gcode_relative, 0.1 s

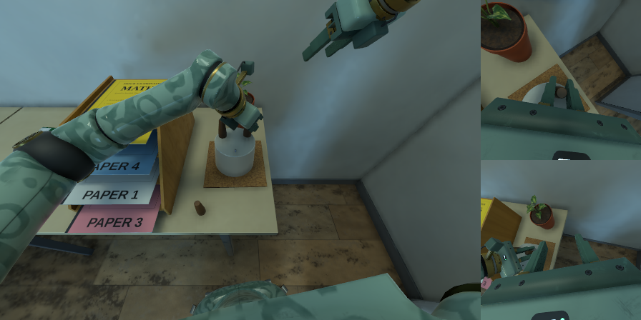R 577 -253 317, 62 18 -76, 26 -97 -2, 55. L 565 -105 142, 35 -45 -82, -82 -57 -4, 19. Base. Head -10 53. Camera 209 -12 454, 60 -10 -80, -17 -99 0

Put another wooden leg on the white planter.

T2 G91 G1 X-1.3 Y0.1 Z0.0 A0.0 B0.0 C0.0 S0.0
